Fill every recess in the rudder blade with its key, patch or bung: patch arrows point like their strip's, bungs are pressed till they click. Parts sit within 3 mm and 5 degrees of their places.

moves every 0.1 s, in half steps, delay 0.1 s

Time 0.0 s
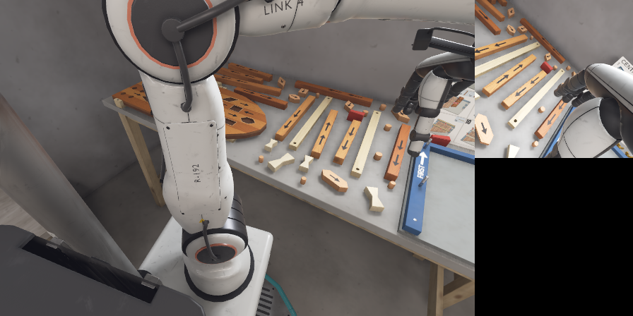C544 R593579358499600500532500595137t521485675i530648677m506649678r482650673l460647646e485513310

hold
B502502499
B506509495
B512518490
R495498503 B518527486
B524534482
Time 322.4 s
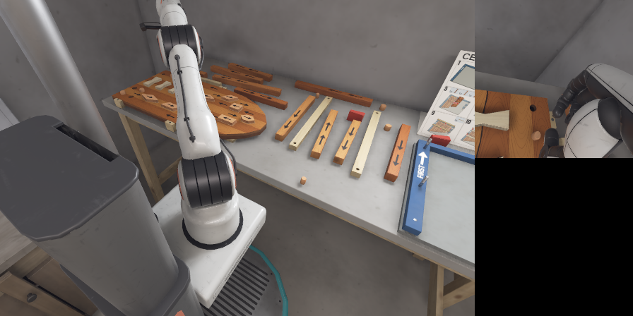C544 R413615539500600500456500590009t524545654i525589657m509562605r486557593l470555584e460554411

B523527500
B518521500
B509510500
hold
hold
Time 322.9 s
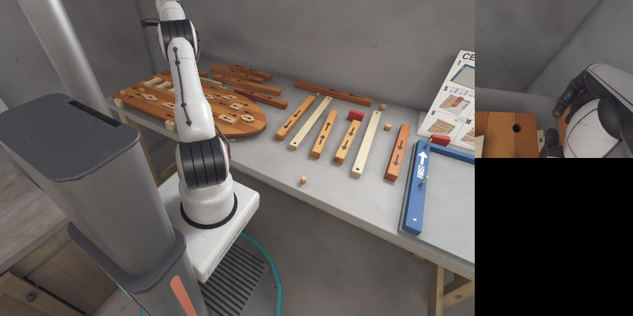C544 R409616552500600499455501590009t524545654i525589657m509562605r486557593l470556584e457553425

hold
hold
hold
hold
R507498493t500497500i499502499
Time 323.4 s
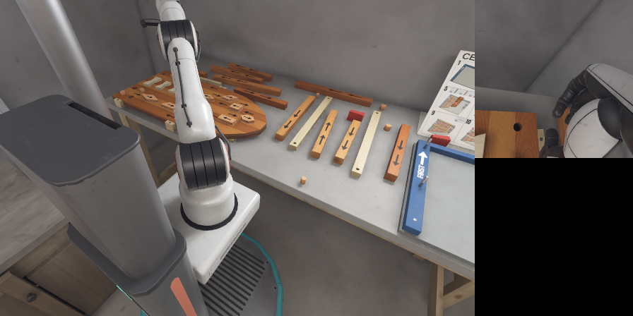C544 R409615552500600500456501590009t524545654i525589657m509562605r486557593l470556584e457554424

R517498489500502500500t500492500i499508499
R539496480500504500500t500491500i499509499
R562498467500504500500i499506500
R578496459500506500500
R588496455500508500500
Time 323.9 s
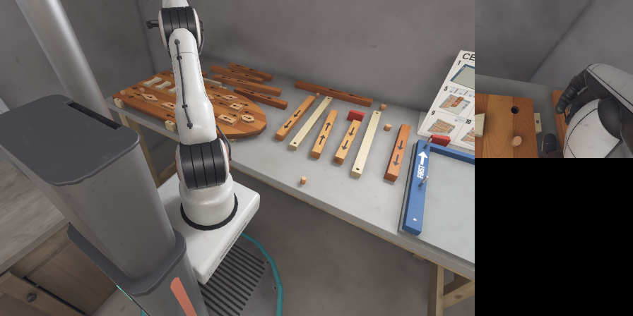C544 R420616547500600500458500591023t524536654i524597656m509562605r486557593l470556584e461545419

R591498453500508500500
R591498453499508498500
R591498453497508499500
R589498454497508499500
R589498454499506498500
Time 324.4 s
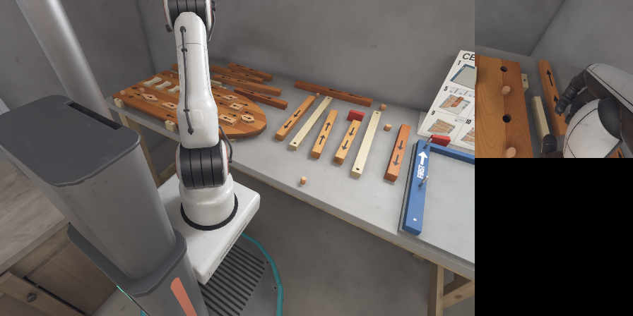C544 R444615534500600501465499594024t524535654i524598656m509562605r486557593l470556584e471530405

R591498453499506498500
R589498454497508499500
R589498454497508499500
R589498454499508498500
R589498454499508498500
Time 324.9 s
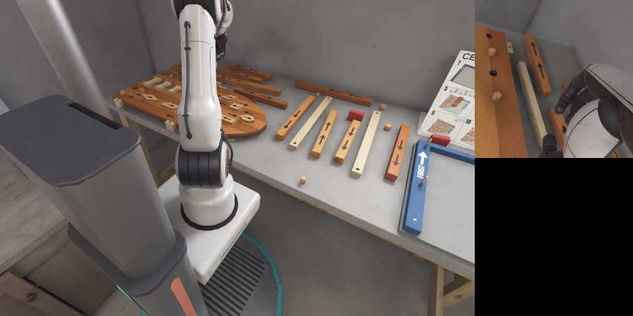C544 R469615522499600501472499596024t524535654i524598656m509562605r486557593l470556584e478523392

R592498455496506498500
R591498456496506498500
R591498456497508499500
R589496454499508498500
R591496453499508498500
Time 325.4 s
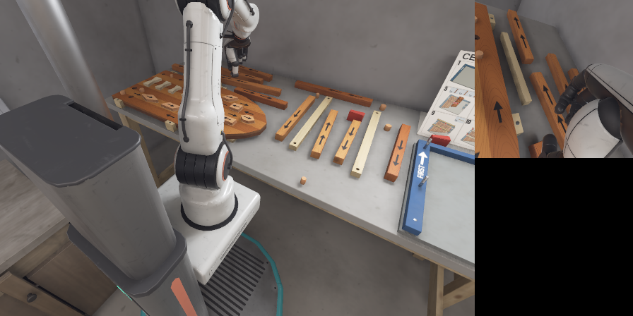C544 R493615510500600500479500598024t524535654i524598656m509562605r486557593l470556584e483519383

R589498454499508498500
R591498456497508499500
R591500456497506499500
R591498456499506498500
R591498453499508498500
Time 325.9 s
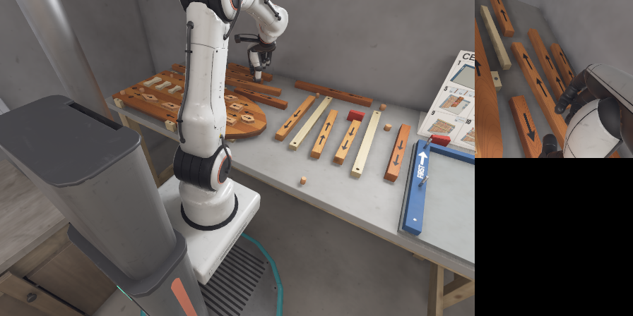C544 R518615497500600500486500599024t524535654i524598656m509562605r486557593l470556584e487517376

R589498454499508498500
R589500454497508499500
R589498454497508499500
R591498456499508498500
R592498455499508498500
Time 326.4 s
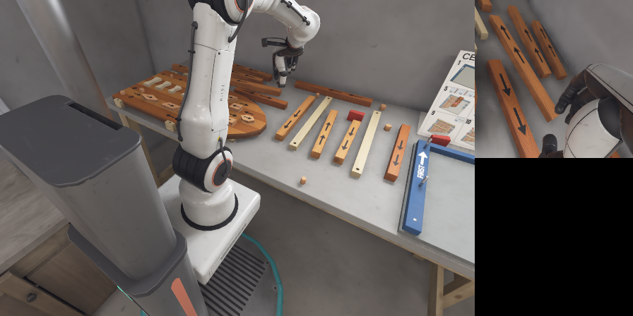C544 R543615485500600500494500600024t524535654i524598656m509562605r486557593l470556584e491517373

R589500454499508498500
R588500455499508498500
R589500454499508498500
R589498454499508498500
R589498454499508498500
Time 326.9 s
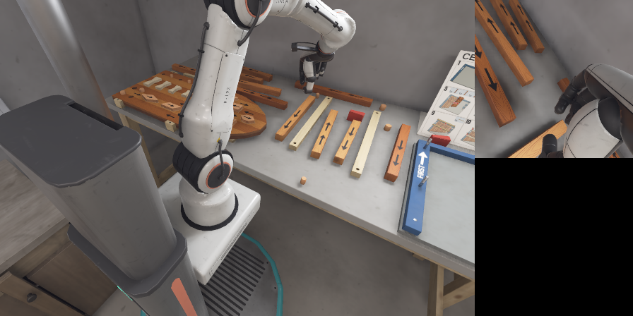C544 R565615474500600501500499600024t524535654i524598656m509562605r486557593l470556584e499518373

R589498454497508499500
R589498454499508498500
R588498455500508500500
R589498454500508500500
R589500454499508498500
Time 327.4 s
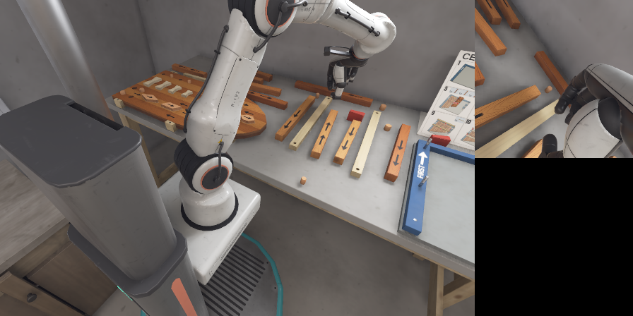C544 R592615460499600500508500600024t524535654i524598656m509562605r486557593l470556584e509522374

R588498455499508498500
R588498455499508498500
R589500454499508498500
R586508456501508497500
R586518456501508497500
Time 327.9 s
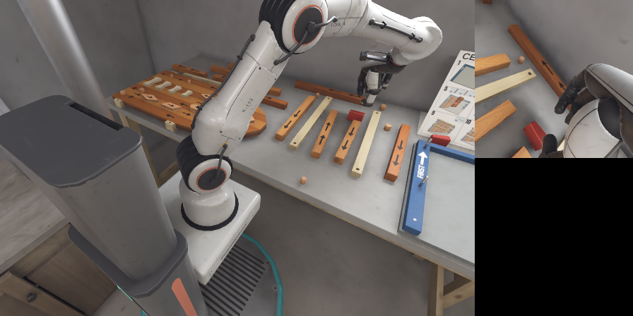C544 R617616448499600500516500599024t524535654i524598656m509562605r486557593l470556584e523529373

R588534455499508498500
R584544457499508498500
R570546464501506497500
R553540471501504497500
R531528482
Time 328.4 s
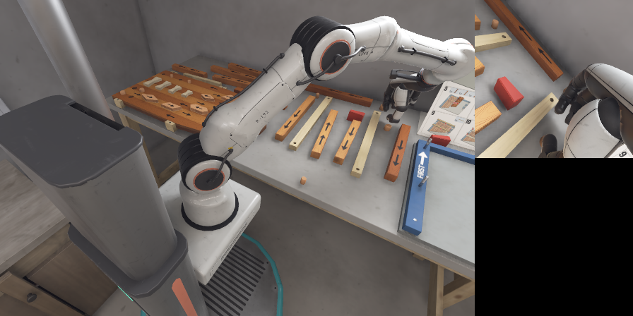C544 R639626437499600500522500598024t524535654i524598656m509562605r486557593l470556584e539542373

R513514494501502497500
hold
hold
hold
hold
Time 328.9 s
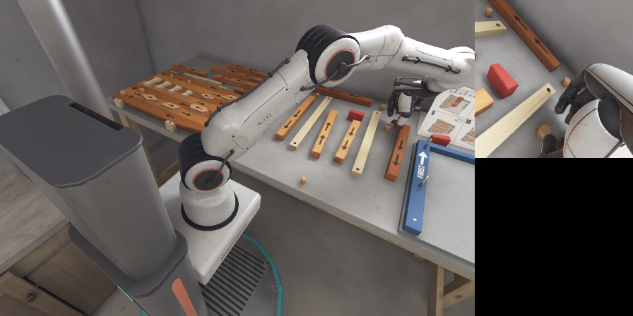C544 R642629435500600500523500597024t524535654i524598656m509562605r486557593l470556584e543546372

hold
hold
R496498500
R494498502
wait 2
R497498499
hold
R499502498t500507500i500495500
